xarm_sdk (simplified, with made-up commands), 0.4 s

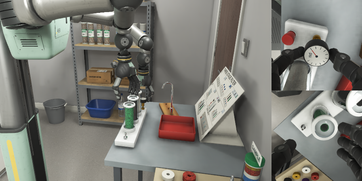R 402 -51 1074, 4 3 -100, 74 67 4, 65, tips 0 -42 145, 23 40 147, 0 40 146, -23 40 147. L 495 198 944, 0 -1 -100, 100 -9 1, 33, tips 0 26 144, 23 -77 145, 0 -25 146, -23 -79 145. Base. Camera 414 -976 1429, 3 94 -34, 100 -3 0
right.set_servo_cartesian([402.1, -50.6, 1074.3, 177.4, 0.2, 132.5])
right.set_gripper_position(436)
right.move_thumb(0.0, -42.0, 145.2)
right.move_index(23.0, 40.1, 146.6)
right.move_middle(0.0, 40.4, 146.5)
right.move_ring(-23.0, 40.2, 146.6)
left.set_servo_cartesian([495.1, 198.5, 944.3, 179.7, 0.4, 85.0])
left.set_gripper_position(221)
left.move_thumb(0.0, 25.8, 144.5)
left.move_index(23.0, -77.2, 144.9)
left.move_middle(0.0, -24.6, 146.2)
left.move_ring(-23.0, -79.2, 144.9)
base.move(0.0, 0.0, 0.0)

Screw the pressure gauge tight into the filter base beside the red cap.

right.set_servo_cartesian([402.3, -50.4, 1074.2, 177.5, 0.3, 132.5])
right.set_gripper_position(435)
right.move_thumb(0.0, -41.9, 145.3)
right.move_index(23.0, 40.7, 146.9)
right.move_middle(0.0, 40.0, 146.5)
right.move_ring(-23.0, 40.0, 146.7)
left.set_servo_cartesian([495.4, 198.5, 933.7, 179.7, 0.4, 85.0])
left.set_gripper_position(122)
left.move_thumb(0.0, 4.3, 136.7)
left.move_middle(0.0, 7.4, 133.2)
left.move_ring(-23.0, -79.1, 144.9)
base.move(0.1, 0.2, 0.0)
